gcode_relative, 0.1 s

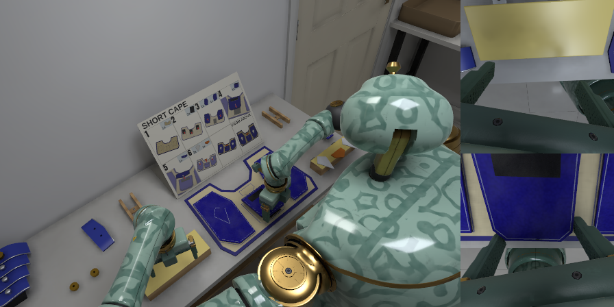R 350 -4 838, -1 -1 -100, 23 -97 0, 92. L 371 358 915, -1 0 -100, -27 -96 0, 110. Base. Camera -51 420 1746, 56 -38 -74, -63 -78 -8

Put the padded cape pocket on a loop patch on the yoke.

T1 G91 G1 X-0.4 Y-0.5 Z-4.8 A0.3 B0.0 C-0.2 S88.1
